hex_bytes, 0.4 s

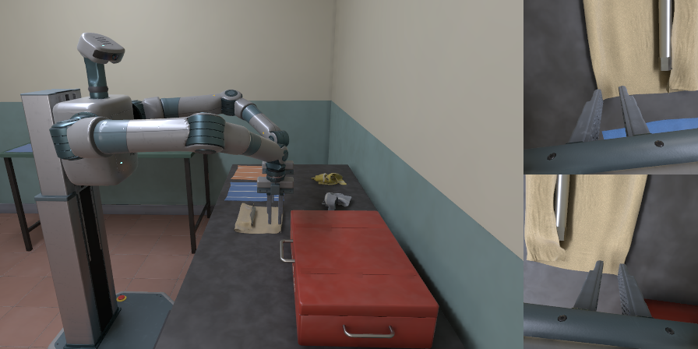R 43 580 1211, -1 100 4, 100 1 -4, 25. L 61 581 1416, -2 100 -4, -100 -2 4, 28. Base. Camera 625, 0 31 95, 100 1 0

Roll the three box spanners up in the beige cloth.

88748E6FE7D78677FEBEA812BC86F182086F802C8C800800800
